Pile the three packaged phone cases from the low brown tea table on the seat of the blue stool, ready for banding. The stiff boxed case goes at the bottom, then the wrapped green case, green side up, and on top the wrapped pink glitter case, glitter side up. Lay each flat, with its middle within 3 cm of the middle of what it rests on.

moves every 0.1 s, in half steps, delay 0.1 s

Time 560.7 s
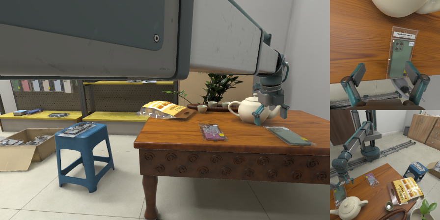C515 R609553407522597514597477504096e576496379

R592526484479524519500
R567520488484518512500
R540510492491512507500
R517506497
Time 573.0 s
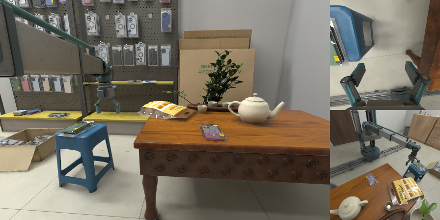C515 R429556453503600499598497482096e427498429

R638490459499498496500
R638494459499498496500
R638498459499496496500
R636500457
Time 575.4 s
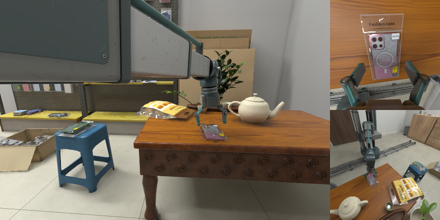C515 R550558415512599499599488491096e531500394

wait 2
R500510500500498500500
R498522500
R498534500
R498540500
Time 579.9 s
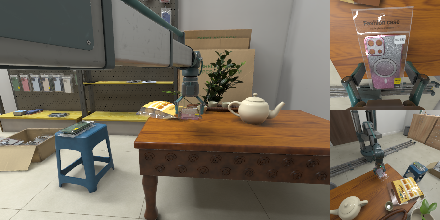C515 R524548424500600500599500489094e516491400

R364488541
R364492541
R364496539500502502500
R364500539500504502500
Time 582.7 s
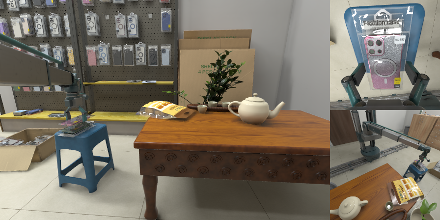C515 R375571470500600500597500477094e381512446

R498536500
R500520500
hold
hold
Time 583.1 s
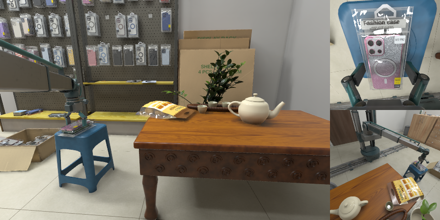C515 R373578470500600500597500477094e380518446

R500502500500500498510
hold
R500500500
R500488500500500500500
R500474500
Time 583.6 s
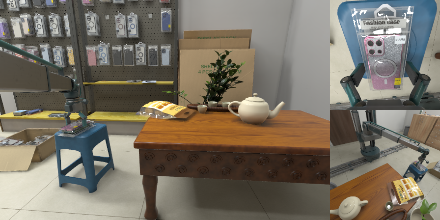C515 R373579470500600500597500477096e380518446

R500450500
R500428500
R499404492
R497392481
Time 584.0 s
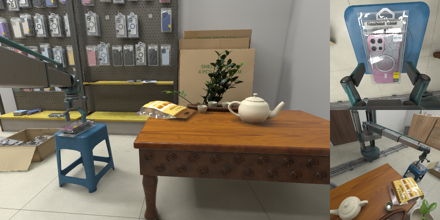C515 R373574470500600500597500477096e380512446

R491392464
R489406452
R489428452
R492452462
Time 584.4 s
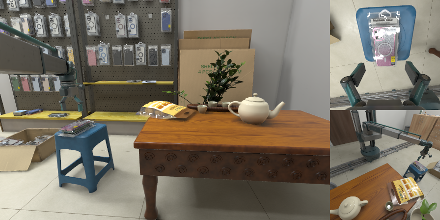C515 R372555465500600500597500477096e379496441

R495472479
hold
hold
hold
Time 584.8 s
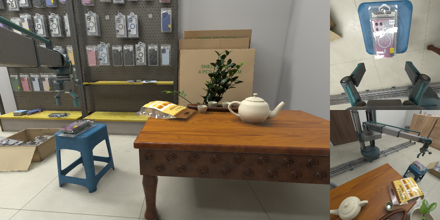C515 R371548460500600500597500477096e379491436

hold
hold
hold
hold
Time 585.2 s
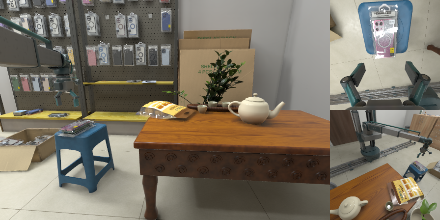C515 R371548460500600500597500477096e378491437

hold
hold
hold
hold
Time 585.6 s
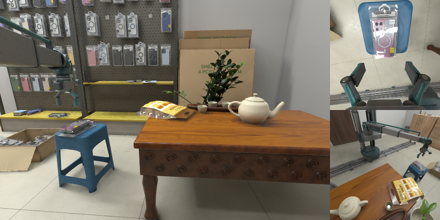C515 R371548460500600500597500477096e378491437

done
